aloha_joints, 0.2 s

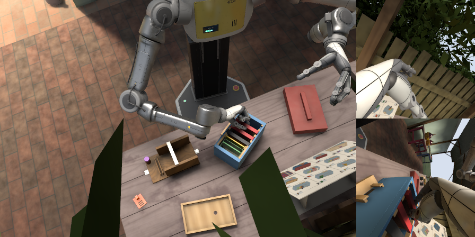R joints 34 40 -52 101 -88 44 72, 499 15 134, 52 49 -70, -65 76 5, 4, tips 16 36 134, 17 64 135, 7 49 67, -11 46 60. L joints 53 72 -34 136 32 -53 136, 623 150 594, 42 -85 -30, -91 -40 -13, 104, tips 9 10 133, 25 -112 135, 6 -113 135, -11 -113 131. Torso joints 811. Base. Camera 1016 -275 1405, -45 0 -90, 22 97 -11
[0.932, 1.252, -0.601, 2.368, 0.558, -0.920, 2.379, 1.00, 0.009, 0.010, 0.133, 0.025, -0.112, 0.135, 0.006, -0.113, 0.135, -0.011, -0.113, 0.131, 0.594, 0.704, -0.907, 1.771, -1.533, 0.774, 1.257, 0.04, 0.016, 0.036, 0.134, 0.017, 0.064, 0.135, 0.007, 0.049, 0.067, -0.011, 0.046, 0.060, 0.811, 0.000, 0.000, 0.000]

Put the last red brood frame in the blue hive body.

[0.931, 1.252, -0.600, 2.368, 0.558, -0.920, 2.379, 1.00, 0.009, 0.010, 0.133, 0.025, -0.112, 0.135, 0.006, -0.113, 0.135, -0.011, -0.113, 0.131, 0.591, 0.703, -0.909, 1.769, -1.534, 0.772, 1.254, 0.00, 0.017, 0.050, 0.129, 0.019, 0.050, 0.131, 0.007, 0.048, 0.068, -0.011, 0.046, 0.060, 0.811, 0.000, 0.000, 0.000]
